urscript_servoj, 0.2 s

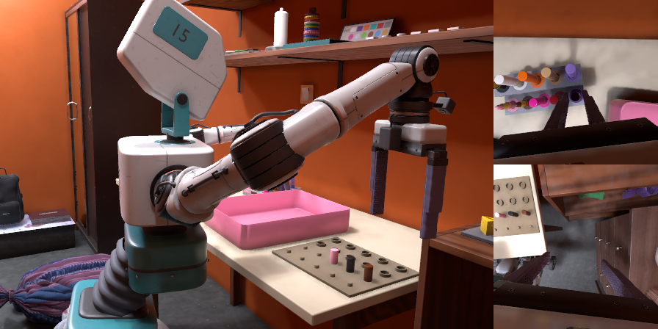R joints 155 64 -129 82 -68 115 -167, 390 -470 246, 0 0 -100, 0 -100 0, 128. L joints 102 62 -94 69 82 -81 32, 587 527 71, 31 15 -94, 42 -91 0, 34. Torso joints 217. Base. Camera -87 -1075 463, 30 94 -17, 95 -30 2
servoj([2.7127, 1.1195, -2.2575, 1.4291, -1.1853, 2.0061, -2.9101]) # right
rq_move(0) # right
servoj([1.7759, 1.0816, -1.6455, 1.2051, 1.4354, -1.4110, 0.5609]) # left
rq_move(186) # left
set_torso([0.217])
set_base([0.000, 0.000, 0.0000])

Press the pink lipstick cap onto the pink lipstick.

servoj([2.7125, 1.1207, -2.2579, 1.4303, -1.1858, 2.0054, -2.9099]) # right
servoj([1.7798, 1.0792, -1.6426, 1.2035, 1.4361, -1.4175, 0.5613]) # left
set_base([0.000, 0.000, -0.0002])
